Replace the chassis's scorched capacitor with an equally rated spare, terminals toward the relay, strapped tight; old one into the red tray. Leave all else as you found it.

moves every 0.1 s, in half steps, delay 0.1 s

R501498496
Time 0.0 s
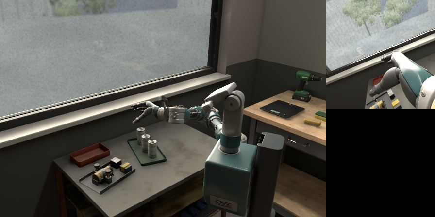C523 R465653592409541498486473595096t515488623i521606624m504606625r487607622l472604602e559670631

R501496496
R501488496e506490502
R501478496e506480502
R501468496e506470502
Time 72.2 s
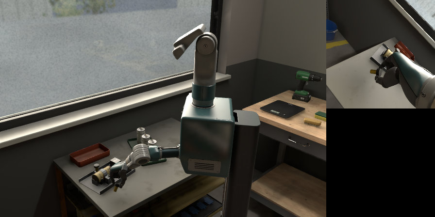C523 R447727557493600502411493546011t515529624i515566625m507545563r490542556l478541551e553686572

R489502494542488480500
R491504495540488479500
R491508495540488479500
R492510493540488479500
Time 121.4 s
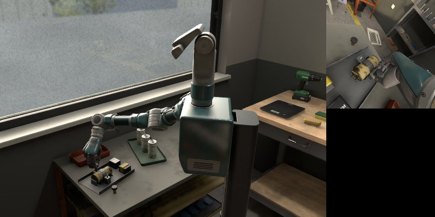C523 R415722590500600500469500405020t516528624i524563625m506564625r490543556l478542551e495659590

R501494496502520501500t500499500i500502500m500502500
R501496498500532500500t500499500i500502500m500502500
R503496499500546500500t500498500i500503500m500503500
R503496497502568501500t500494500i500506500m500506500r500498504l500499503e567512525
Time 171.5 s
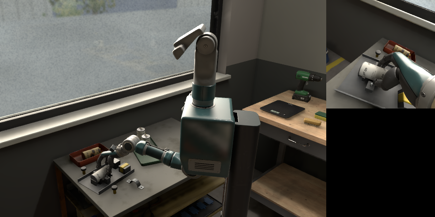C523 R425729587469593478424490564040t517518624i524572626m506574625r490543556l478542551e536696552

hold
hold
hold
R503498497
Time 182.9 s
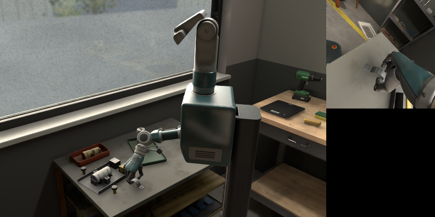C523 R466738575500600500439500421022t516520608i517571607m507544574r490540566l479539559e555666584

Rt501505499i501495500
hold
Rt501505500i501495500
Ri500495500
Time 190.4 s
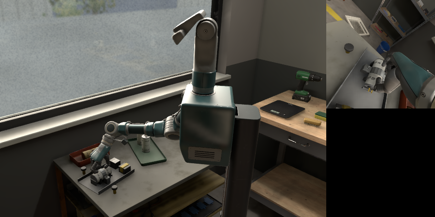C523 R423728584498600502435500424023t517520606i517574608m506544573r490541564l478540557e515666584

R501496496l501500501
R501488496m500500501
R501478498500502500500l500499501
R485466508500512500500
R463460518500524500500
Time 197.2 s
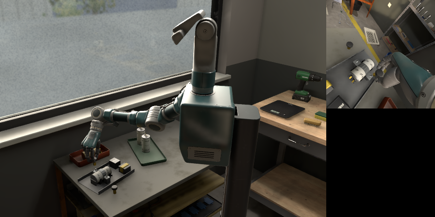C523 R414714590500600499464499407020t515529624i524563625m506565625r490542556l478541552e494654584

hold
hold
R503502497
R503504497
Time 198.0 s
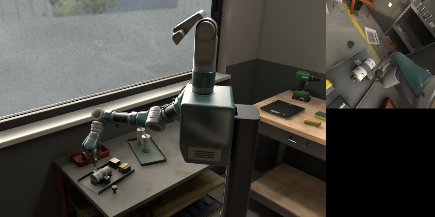C523 R415716590500600500465500406020t515529624i524563625m506565625r490542556l478542551e494655584

R505508497
R505508497
R505508497
R503506497
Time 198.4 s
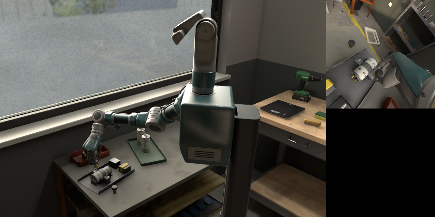C523 R415718590500600500464500407020t515529624i524563625m506565625r490542556l478542551e494655583

R501506496
R499506497
R499508496t502512497m499493497r500501500
R501508496
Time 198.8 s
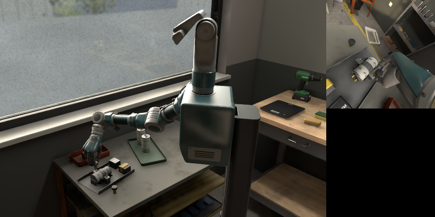C523 R415720590500600500465500407020t515529624i524563625m506565625r490542556l478542551e493655583

R503508497
R503508497
R503508497
R503508497
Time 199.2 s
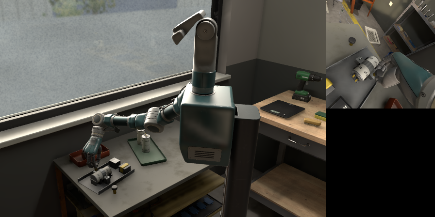C523 R415722590500600500465500407020t516529624i524563625m506564625r490543556l478542551e492655582

R503498497
hold
hold
hold
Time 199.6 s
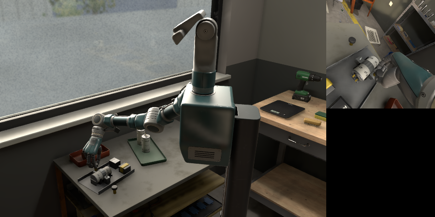C523 R415722590500600500465500406020t516529624i524563625m506564624r490543556l478542551e492655582

hold
hold
R503498497500508500500
R503498497500518500500t500514496
R501500496500534500500
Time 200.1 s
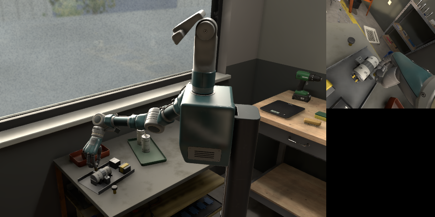C523 R415722590500600500461500408020t516529624i524563625m506564625r490543556l478542551e493656582

R501498496502552501500
R501500496502578501500
R501500498501598503500
R499498497501604503500e577550476
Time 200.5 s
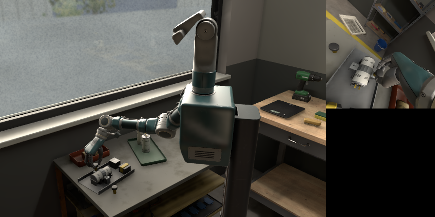C523 R415722590501600500423501436019t515529624i524562625m506564625r490543556l478542551e506663583

R499500497501604503500
R499500497501604503500e537550442
R499498497501604503500
R499498497501608503500
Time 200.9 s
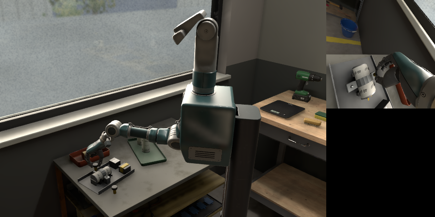C523 R415722590500600500400500508019t515529624i524563625m506565625r490543556l478542551e519674575

R501498498502612501500
R502498501502612501500
R503500499500612500500e433502433
R503500499500612500500e429478486
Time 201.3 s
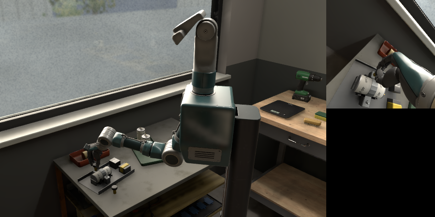C523 R415723590500600499438500579019t515529624i524563625m506565625r490543556l478542551e513682554

R503500499503612499500e419462517
R504500501503612499500e405454504
R506498502500614500500
R504498499500608500500
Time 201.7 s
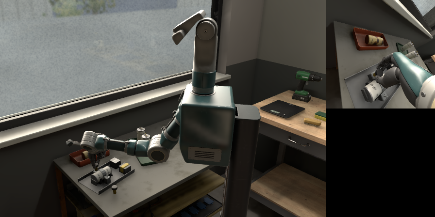C523 R415723591500600500517500599019t515529624i524563625m506565625r490543556l478542551e497676552

R504500499500602500500
R505498497500580500500
R504498495501540498500
hold
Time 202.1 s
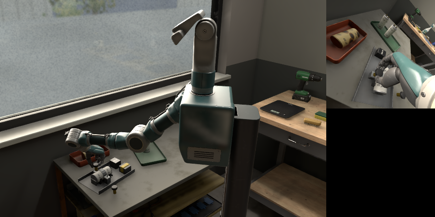C523 R415723591500600500574500568019t515529624i524563625m506565625r490543556l478542551e476661548

hold
hold
hold
R503498497499498502500t501510498i499495499m500496499
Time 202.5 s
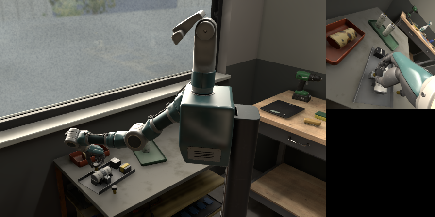C523 R415723591501600500575499567019t515529624i524563625m506565625r490543556l478542551e474659548

R504496495499494502500t500503500i500499500m500499500
R504496495500486500500t500499500i500501500m500501500
R502494494500478500500t500499500
R501494496500468500500t499498499i500501499m500502499
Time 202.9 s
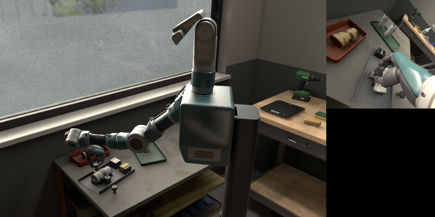C523 R415722590500600500570500572022t516528625i524565626m506566625r490543556l478542551e476661548

R503492499502454501500t499497500i500502500m500502500
R503494499502426501500t500494500i500507500m500506500r500499502l500499501e572554516
R503496499500402500500r500497503l500499504
R503498499499392497500t500497500i500504500m501503500r501497505l500499503
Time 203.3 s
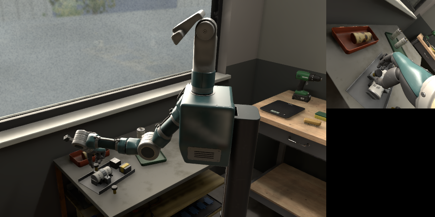C523 R415721590500600500532500595031t515524624i524570626m506570625r490542557l478541551e487671549

R503498497501390498500r500499506l501499505e601532559
R501498496500388500500
R501498498498388499500r500500502l500500503
R501498498498388499500r500500502l500500502
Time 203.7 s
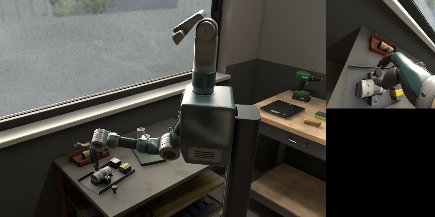C523 R415721590501600500452500587035t515522624i524572626m507572625r490540563l478540557e509678561

R503498499497390501500r500500502e559460598
R502498501497394501500r500500502
R501498503498398499500l501500501
R501496503498404499500r500500501
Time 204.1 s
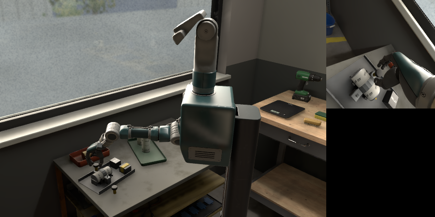C523 R416722590501600501403501525035t515522624i524572626m507572625r490540565l478540558e521671580

R501496504497412501500
R501496504497416501500l500499501
R501496504498414499500
R499498504498412499500
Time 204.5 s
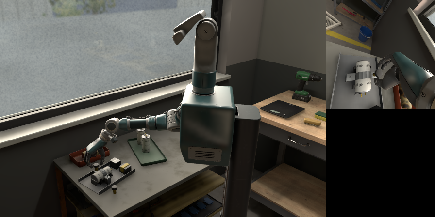C523 R416722590501600501409501459035t515522624i524572626m507572625r490540566l479539560e518660591

R500500500498410499500
R501502498498408499500
R501500498498422499500
R501496496500456500500
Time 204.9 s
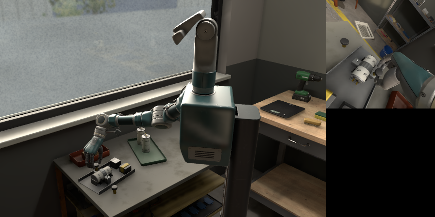C523 R415722591500600500454500411035t515522624i524572626m507572625r490540566l479539560e500655588

R505496497
hold
hold
hold
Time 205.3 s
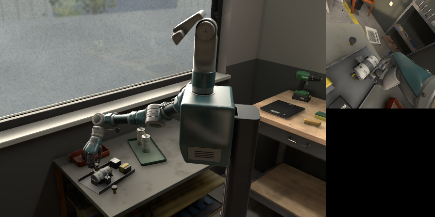C523 R415722591500600500465500406035t515522624i524572626m507572625r490540566l479539560e493652586

hold
R499500496
hold
hold
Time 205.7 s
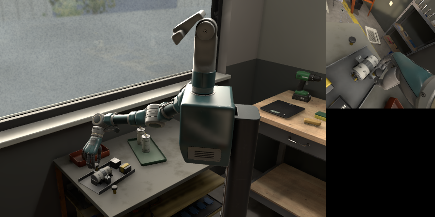C523 R415722591500600500465500407035t515522624i524572626m507572625r490540566l479539560e492652585

hold
R505496497500508500500t500504500i500494500m500496500
R508496496500518500500t500510500i500489500m500491500
R507498498499534502500t500512500i500488500m500489500
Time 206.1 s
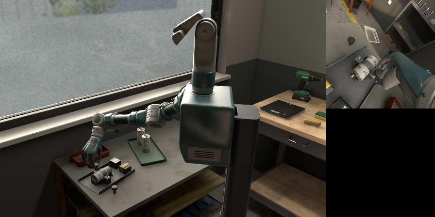C523 R415722591501600500461500408030t515524624i524569626m507570625r490540566l479539560e493652586

R503498497501552503500t500510500i500493499m500490500
R503500497502576501500t501502499i499496499m500500499
R503500497500594500500t502508497i498495498m499498498r500500499l500501498e587534509
R502500494499598502500t503513496i498492498m499495497r500500497l501500497e576552480
